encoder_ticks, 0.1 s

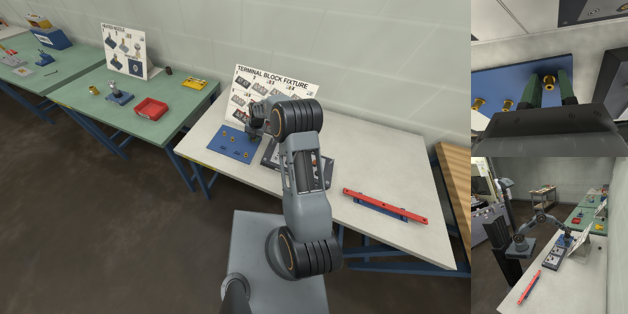R joints -15 47 84 0 49 34, 574 133 24, 0 0 -100, -34 -94 0, 31. Torso joints 505. Base. Camera 11 174 671, 55 6 -83, 10 -99 0
1883,2583,3003,2047,2605,2438,31,505,0,0,2048

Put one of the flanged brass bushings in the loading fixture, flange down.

1883,2583,3003,2047,2605,2438,0,505,0,0,2048
